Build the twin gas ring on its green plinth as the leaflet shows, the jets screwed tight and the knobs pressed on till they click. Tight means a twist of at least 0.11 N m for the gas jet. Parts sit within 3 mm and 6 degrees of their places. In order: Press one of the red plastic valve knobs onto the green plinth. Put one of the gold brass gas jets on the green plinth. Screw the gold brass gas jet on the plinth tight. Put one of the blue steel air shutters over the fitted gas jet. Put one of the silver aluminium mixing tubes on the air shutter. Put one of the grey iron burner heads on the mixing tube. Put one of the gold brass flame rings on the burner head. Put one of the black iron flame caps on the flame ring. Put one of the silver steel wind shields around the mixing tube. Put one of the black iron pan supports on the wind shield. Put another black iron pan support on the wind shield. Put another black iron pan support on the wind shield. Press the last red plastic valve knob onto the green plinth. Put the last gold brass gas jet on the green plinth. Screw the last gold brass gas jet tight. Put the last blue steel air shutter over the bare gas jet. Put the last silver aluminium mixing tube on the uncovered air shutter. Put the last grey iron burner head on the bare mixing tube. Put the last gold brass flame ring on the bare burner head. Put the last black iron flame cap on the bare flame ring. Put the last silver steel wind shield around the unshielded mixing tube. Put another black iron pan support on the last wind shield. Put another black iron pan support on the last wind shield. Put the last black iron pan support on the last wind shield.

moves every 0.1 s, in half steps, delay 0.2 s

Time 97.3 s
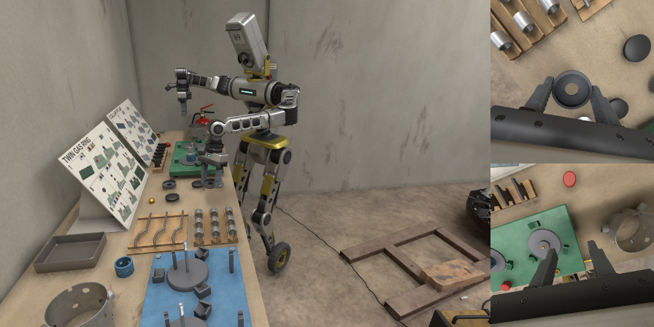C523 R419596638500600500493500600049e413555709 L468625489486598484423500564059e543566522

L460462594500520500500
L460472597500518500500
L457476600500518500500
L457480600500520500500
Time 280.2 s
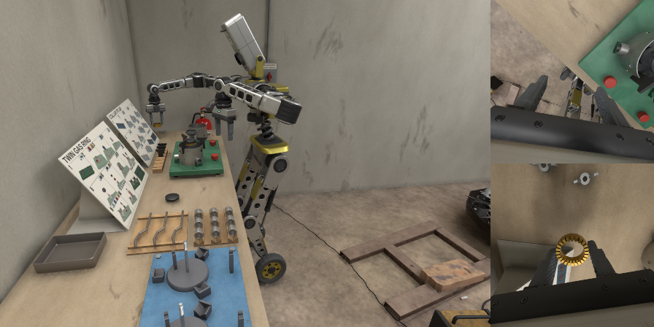C523 R369619676499600500587500550049e430558712 L480596536500600500437500578076e541559501

R579472423500474497500
R577476421499474499500
R578482420500474500500
R580482421500474500500
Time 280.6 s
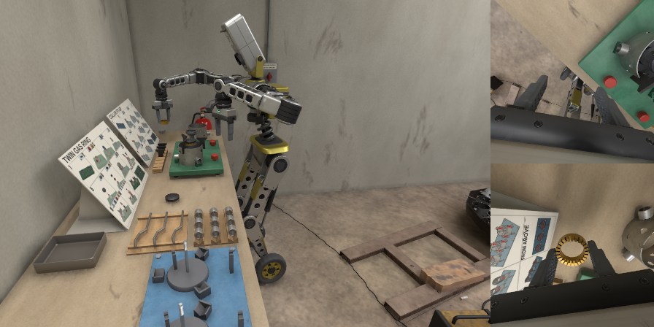C523 R383612663500600501578500563049e432552715 L480596536500600500437500578076e541559501

R580482421499476499500
R580482421500476497500
R578482420500474497500e486478454
R578484420500474500500
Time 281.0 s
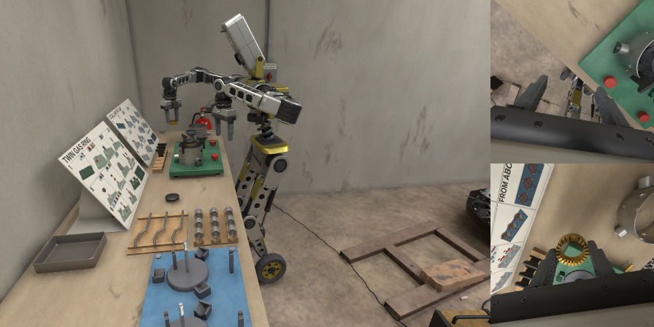C523 R402608644500600500563500578049e431550711 L480596536500600500437500578076e541559501

R580486421500476500500
R577490424499478499500
R570492429499478499500
R561502439500484500500
